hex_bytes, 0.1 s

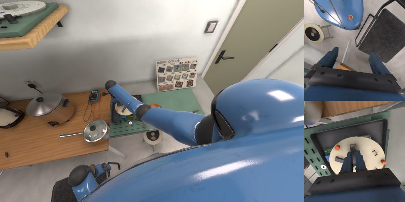R -272 723 473, 0 100 0, -18 0 98, 14. L -307 759 -14, 0 100 0, -79 0 -62, 94. Base. Camera 1620, 0 82 57, 100 0 0

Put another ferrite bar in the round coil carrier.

802801828800800800FFF800800800800800800000800800800
